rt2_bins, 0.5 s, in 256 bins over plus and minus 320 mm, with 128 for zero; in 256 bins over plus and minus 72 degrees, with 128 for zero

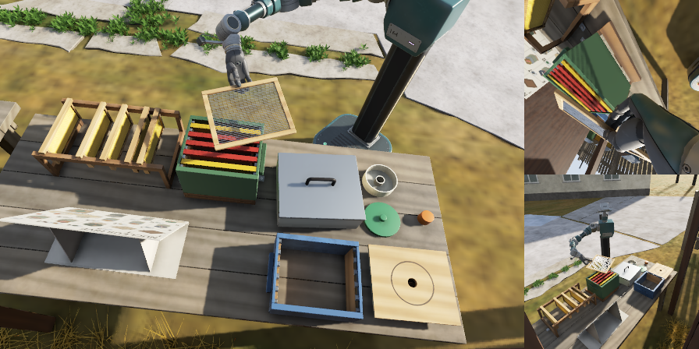R 689 -222 278, 46 87 18, 8 16 -98, 3, tips 15 36 124, 20 54 124, 4 54 126, -12 53 120, -27 50 109. Base. Camera 1192 365 1052, -37 -33 -87, -73 69 5

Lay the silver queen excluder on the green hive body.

0 149 131 123 127 128 97 255 128 128 128 128 128 128 128 128 128 128 128 128 128 128 128 128 128 128
